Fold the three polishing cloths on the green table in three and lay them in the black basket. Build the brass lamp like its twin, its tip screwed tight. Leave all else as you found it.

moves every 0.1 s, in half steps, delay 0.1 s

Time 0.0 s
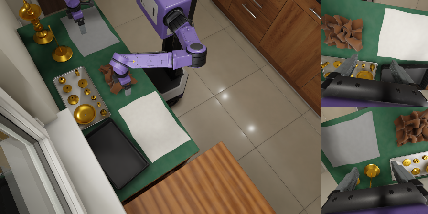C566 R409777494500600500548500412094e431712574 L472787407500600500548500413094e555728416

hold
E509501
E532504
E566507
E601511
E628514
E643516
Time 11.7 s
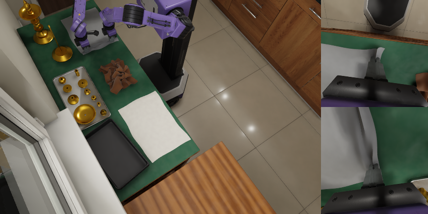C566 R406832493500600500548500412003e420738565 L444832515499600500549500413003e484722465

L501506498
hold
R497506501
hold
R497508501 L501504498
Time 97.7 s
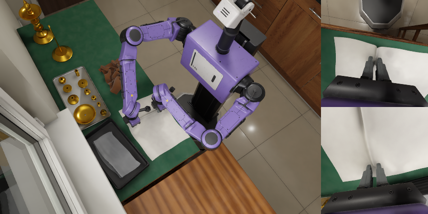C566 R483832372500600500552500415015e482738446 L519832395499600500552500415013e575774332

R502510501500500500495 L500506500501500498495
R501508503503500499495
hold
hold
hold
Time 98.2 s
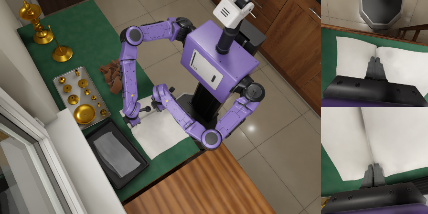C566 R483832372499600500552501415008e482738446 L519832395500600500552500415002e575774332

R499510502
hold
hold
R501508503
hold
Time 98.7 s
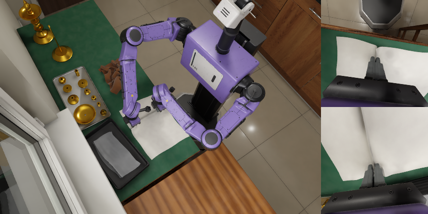C566 R483832372499600500552501415008e482738446 L519832395500600500552500415002e575774332

R502506501499498497500 L498504499
R502504501 L498502499
R502502501 L498500499
R502500501 L498498499498498499500
R502498501 L500496500
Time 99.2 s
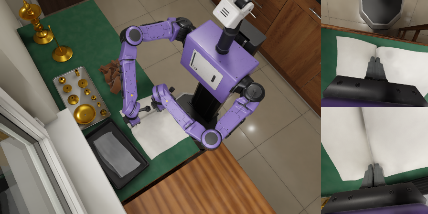C566 R483832372500600500553500415007e482738447 L519832395500600500552500415002e575773332

R502498501 L500494500
R501496503 L500494500
R499498502 L500494500
R500500500500500500490
R498502499 L500496500
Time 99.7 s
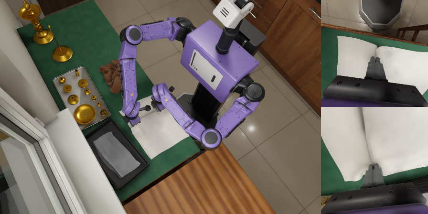C566 R483831373500600500553500415003e482737447 L519831395500600500553499415002e575772332

R501502498
hold
hold
hold
hold
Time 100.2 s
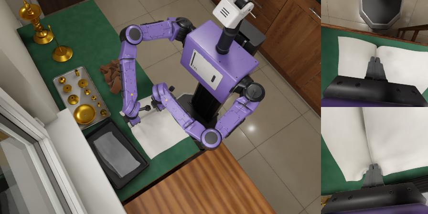C566 R483831373500600500553500415002e482737447 L519830395500600500553499415002e575772332

hold
R498488503 L497486505
R494470508 L493470510
R490446515 L489446516e484472509
R487432523 L488432521
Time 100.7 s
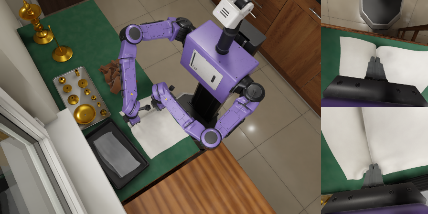C566 R483829373500600500553500415002e482736448 L519829395500600500553500415002e574770333

R483424525500502500500 L485424526502502501500
R484424527 L484424527e475448519
R481424528 L482424529e474452523
R482424529 L482424529e475454526
R480422532e503476524 L480422532e475450529
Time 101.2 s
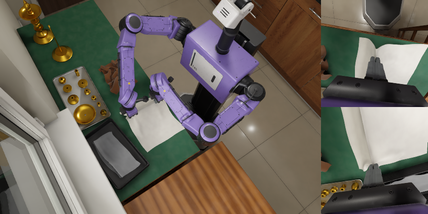C566 R479813378500600500552499415002e481728457 L515813400500600500552500415002e569761336

R479422534e507460543 L479422534e475448533
R477424537 L478424539e477446537
R476424539 L477424540e476450542
R476428539 L478428539e477454545
R477428537 L478430536e479456544
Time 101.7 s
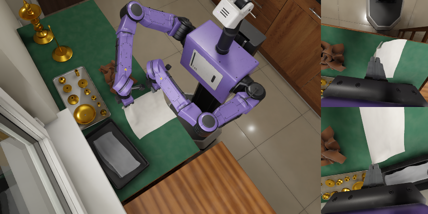C566 R475796386500600499552499415002e483720467 L511796408500600500552500415002e564749344

R479432534 L480434532e487454540
R481436531 L482436529e487460540
R484438527 L484436527
R485440526 L485440526
R488450521 L488452521
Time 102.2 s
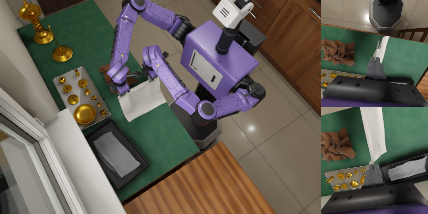C566 R470781393500600500552499415002e485715475 L506781415500600501552500415002e560740353

R490464515502500501500 L493466514
R499486502503500502500 L499486502502500501500
R505504489505500503500 L505504489503500502500
R513520477505500503500 L513520477505500503500e509526462
R517528468505500503500 L519528469507500505500e514532451
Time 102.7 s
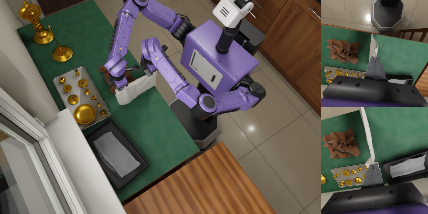C566 R469775396500600501552501415002e487712477 L505774418499600501552501415002e560735356

R521532466505500503500 L521532466e515538450
R522534464505500503500 L521534466506500502500e521532449
R522536464504500505500 L522536464506500502500e522532450
R522540461 L523540463e524536451
R523542460503500502500 L526544459505500503500
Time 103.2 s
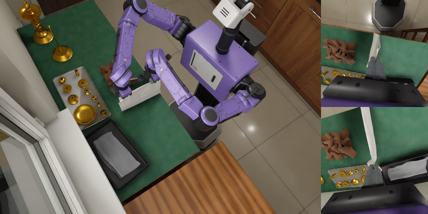C566 R473782389497600505552506415002e487713468 L509781411497600506552507415002e564742345

R525546457505500503500 L525546457
R526548455505500503500 L526548455505500503500
R527550453505500503500 L526550455506500502500e538550451
R526550455503500502500 L528550456506500502500e541554451
R528550456505500503500 L528550456506500502500e544552457
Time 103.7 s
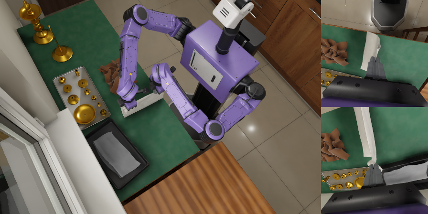C566 R478792379495599509552511415002e488717456 L514792401494599509552511415002e571752333

R526550455504500505500 L528550456503500502500e548550458
R526548455504500505500 L528550456505500503500
R526548455505500503500 L526548455505500503500
R526548455505500503500 L525548457508500503500
R525548457507500505500 L525548457508500503500e556548471
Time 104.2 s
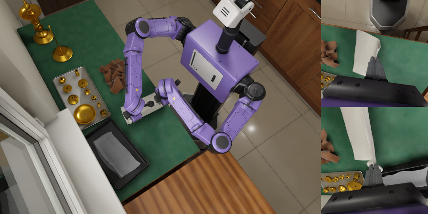C566 R484803369492599513552515416002e491722442 L520803391491599513551516416002e582763324

R525546457505500506500 L525548457508500503500e560550473
R527546458507500505500 L527546458507500505500e563548475
R525544457507500505500 L527544458507500505500e562538480
R526544459507500505500 L526544459505500503500e563538483
R523542460504500505500 L523544460505500503500
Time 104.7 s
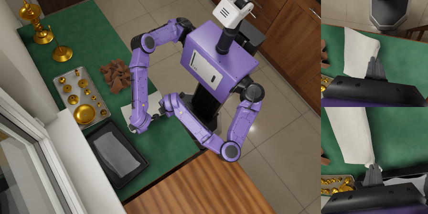C566 R490813360489598519551521417002e497731429 L526813382489598519551522417002e595773318

R522540461504498505500 L523542463505500503500
R521540463505498503500 L522540464505500503500
R522538464505500503500 L522538464505500503500
R521538466505500503500 L521538466506500502500
R521536466504500505500 L521536466506500502500e556522497
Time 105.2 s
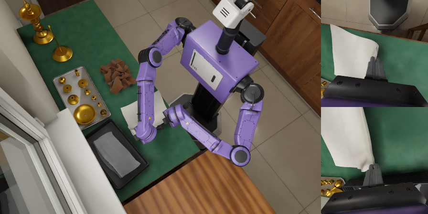C566 R495822351487596523551527418002e506741418 L531822373486596522550526418002e608779316

R520534468504500505500 L520534468505500503500
R515528474 L517528475505500503500
R512520482 L512520482
R507512490 L507510490
L502504497
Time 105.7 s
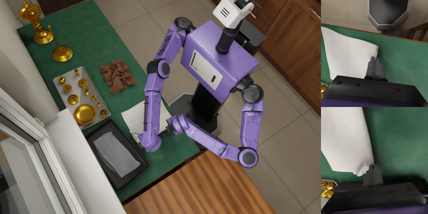C566 R499829345484595526549530419002e515752411 L535829367484595526549531419002e618783315

hold
hold
L500500500
hold
hold
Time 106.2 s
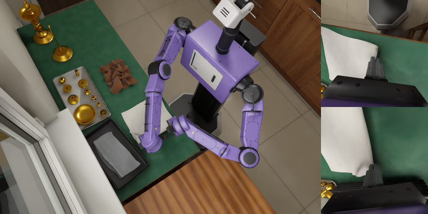C566 R499829344484595526549530419002e516753410 L535830367484595526550531419002e619783315

R500500500501500498510 L500498500500500500510
R501498498501500498515 L500498500498498499514
R501496498499498497500 L503496499497498498500
R502496497495498497503 L504496498495498497504
R505498493488500492500 L507496493487500494500
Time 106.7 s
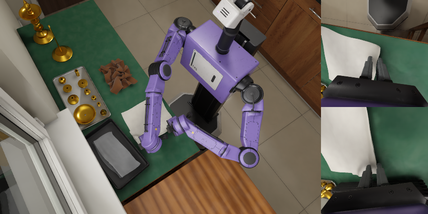C566 R499829344485595526550530419017e516753410 L535829366484595525550530419016e618782315

R509500487481500489503 L509500487481500489503
R511500481477500487500 L512500482477500487500
R513498477476500486505 L513498477477500484504e472484498
R515492479479500485500 L512492479479500485500
R511484484480500486505 L509486484480500486506
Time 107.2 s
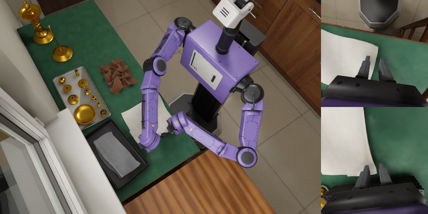C566 R501829341492599513552516416028e510750414 L537829364491599513552516416027e614779314

R503474495485500490500 L502474497485500490500
R495466507488500492500 L497466508488500492500
R491464513492500494500 L493464514492500494500
R491468516 L493470514
R493480510497500498500 L493480510497500498500e482492502
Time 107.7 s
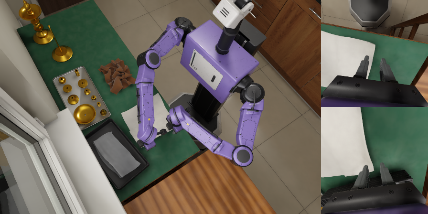C566 R502824340499600502553502415033e502744419 L538824363499600502553502415033e607773314

R497492505498500499503
hold
hold
hold
hold
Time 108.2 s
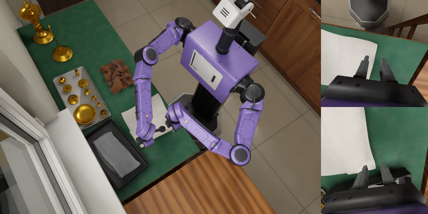C566 R501821341500600500553500415036e500742422 L537821364500600500553500415033e604772315

hold
R494498513 L492500512500500500504
R487498525500500500505 L486500524500500500508
R475496543 L474498541
R468498553500500500504e465472544 L469498552497502501504e445500520
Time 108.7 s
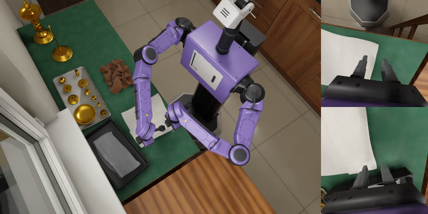C566 R500821343500600501553500415041e498741423 L536821366500600501553500415041e603772315

R465496558 L466498557e439500526
R466498559498502499500 L468500558e438500530
R468502558 L468502558500500500500e442502531
R469510556 L469510556e445506535
R469522556 L469520556e452516535
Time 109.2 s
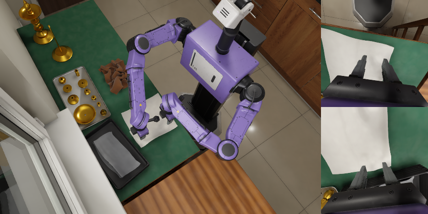C566 R493821355500600499552499415045e490736434 L529821377500600499552499415045e590771321

R471530553 L471530553
R477532545 L475530543
R483526532 L481526531
R490516518 L490514518
hold
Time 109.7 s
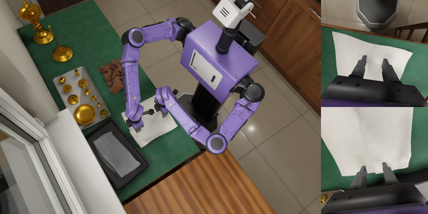C566 R487826366501600499552499415045e484736442 L523827388501600499552499415045e581774328

hold
hold
R502504501 L500504500
R502508501500498500500 L500510500
R502516501 L502516501500498500500
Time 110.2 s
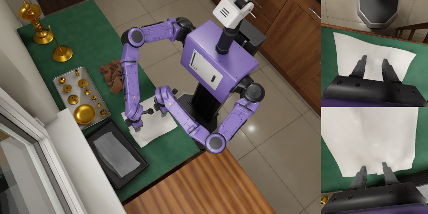C566 R487827367500600499552499415045e484736443 L522827389500600499552499415045e580775329

R502518501 L502520501e502516504
R502518501500498500500 L502518501e502516504
R502514501 L501514503500498500500e499510504
R502508501 Le501506503
hold
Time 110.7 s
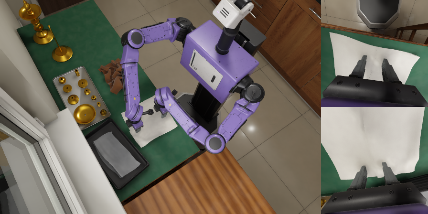C566 R487831367500600500553499415045e484738442 L523831389500600499553499415045e581778329

hold
hold
hold
R500502500 L500502500
R500506500 L500506500
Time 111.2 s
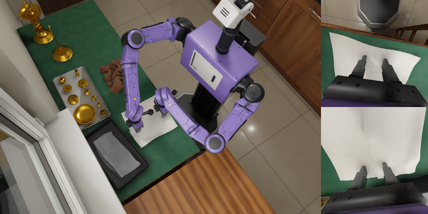C566 R487831367501600500554499416045e484738442 L523831389500600499554499416045e581778329

R500508500 L500508500
R500508500 L500508500
R500510500 L500508500
hold
R500508500 L500506500
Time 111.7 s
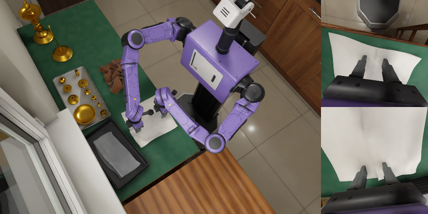C566 R487832367500600499553499415045e484739442 L523832389500600499553499416045e581778329

L500506500500500500500
hold
hold
hold
hold
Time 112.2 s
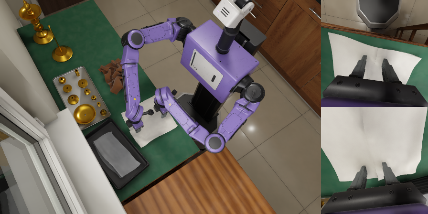C566 R487832367500600499553499415045e484739442 L523832389500600499553499416045e580778330

hold
L501506498
R500508500500500500495 L501506498500500500495
hold
hold
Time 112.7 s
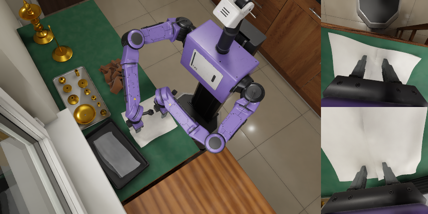C566 R487832367500600499553499415041e484739442 L523832389500600498553499415041e580778329

L500506500501500498497
R500506500501500498493 L500506500501500498494
R500508500
R499508502501500498495 L499506502500500500494
hold
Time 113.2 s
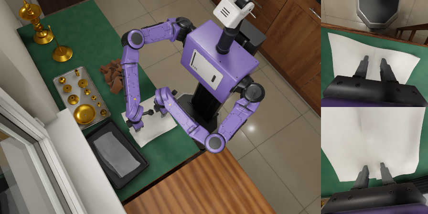C566 R487832367501600499553498415034e484739442 L523832389501600499553498415036e580778329

R499508502502500501493 L500506500500500500493
hold
R499508502502500501494 L499506502500500500495
hold
R498508503501500498494 L499508502500500500493
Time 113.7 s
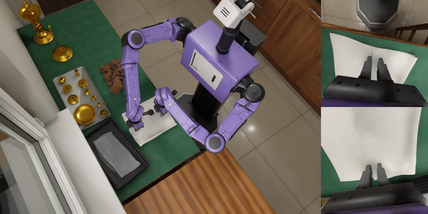C566 R487832367500600499553499415018e484739442 L523832389501600498553498416019e580778329

hold
R498510503501500498493 L500506500500500500493
R498510503502500501493 L500506500502500501493
hold
hold
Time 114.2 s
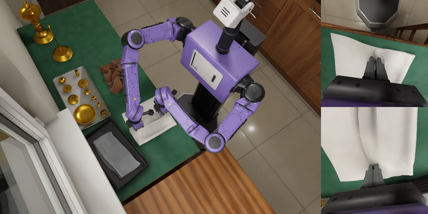C566 R487832367501600498553498416004e484739442 L523832389500600498553498416008e580777330

hold
R498508503
L501508498499500497500
hold
R498510503
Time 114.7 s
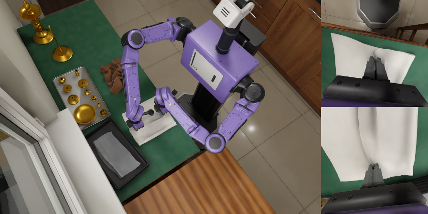C566 R487832367500600498554498416004e484739442 L523832389500600499553499415008e580778329

hold
hold
hold
R498508503
hold
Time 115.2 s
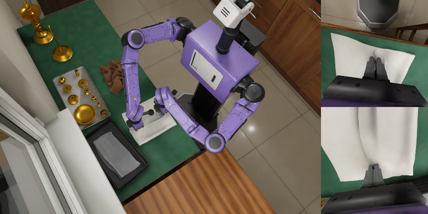C566 R487832367500600498554498416004e484739442 L523832389500600498553499415008e580778329

R498510503
L501506498
hold
L501508498
R498508503
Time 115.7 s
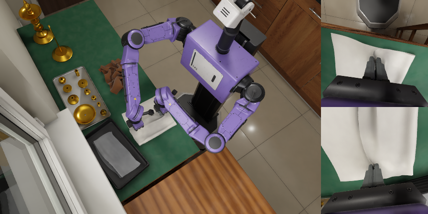C566 R487832367500600498554498416004e484739442 L523832389500600498553499415008e580777329

hold
R498510503
hold
hold
L501506498
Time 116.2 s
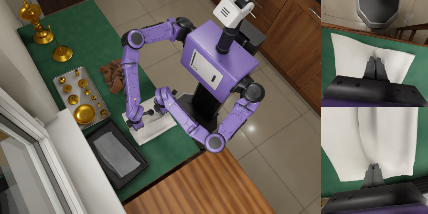C566 R487832367500600498554498416004e484739442 L523832389500600498553499415008e580777329

L501508498
R498508503
hold
R498510503
hold
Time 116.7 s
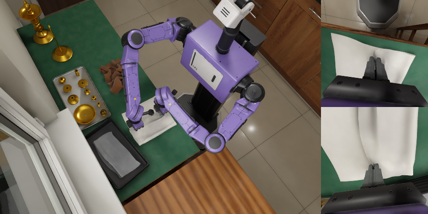C566 R487832367500600498554498416004e484739442 L523832389500600498553499415008e580777329

hold
hold
L501506498
hold
R498508503 L501508498
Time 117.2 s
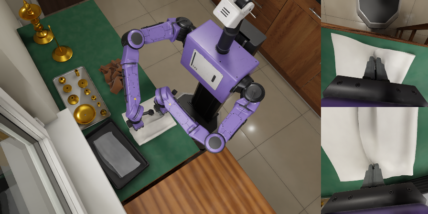C566 R487832367500600498554498416004e484739442 L523832389500600498553499415008e580777329

hold
R498510503
hold
hold
hold
